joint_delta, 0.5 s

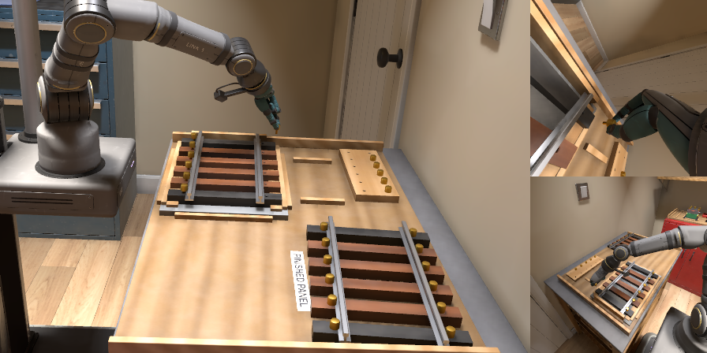R joints 68 38 81 112 -14 27 -77, 517 76 100, 44 -10 -89, 20 98 0, 1, tips 13 31 105, 13 52 105, 6 37 54. Torso joints 464. Base. Camera 421 -1274 578, 5 91 -41, 100 -3 6

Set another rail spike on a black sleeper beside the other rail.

R567537545568493502443499t501513495i502487495m500501498 B500500500
